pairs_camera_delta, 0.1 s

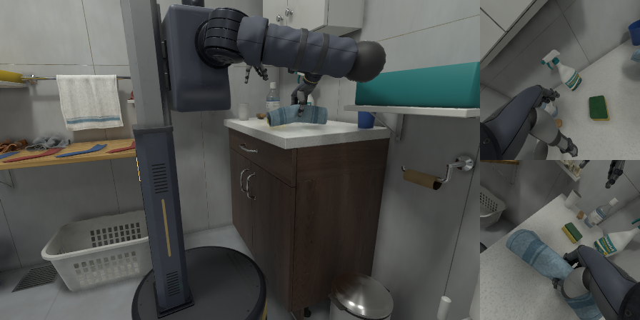R 246 -194 997, 3 96 26, -32 -24 92, 10, tips 16 37 123, 21 61 125, 4 63 124, -13 60 122, -27 61 110. L 85 -415 1217, 16 94 31, -90 27 -35, 96, tips 15 12 123, 21 -106 124, 4 -107 125, -12 -107 121, -28 -101 104. Base. Camera 1000, -3 -97 -26

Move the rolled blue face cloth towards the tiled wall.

R: position x=+6 y=-5 z=+6 rotation rx=+0.2 ry=+5.8 rz=+1.6 grip=-10 thumb thumb_x=+1 thumb_y=+9 thumb_z=-3 index index_x=+0 index_y=-7 index_z=-2 middle middle_x=+0 middle_y=+0 middle_z=+0 ring ring_x=+0 ring_y=-1 ring_z=+0 little little_x=+0 little_y=+0 little_z=+0 | L: position x=+0 y=+0 z=+0 thumb thumb_x=+0 thumb_y=+0 thumb_z=+0 index index_x=+0 index_y=+0 index_z=+0 middle middle_x=+0 middle_y=+0 middle_z=+0 ring ring_x=+0 ring_y=+0 ring_z=+0 little little_x=-1 little_y=-3 little_z=-2 | base forward=+0 left=+0 turn_left=+0.0
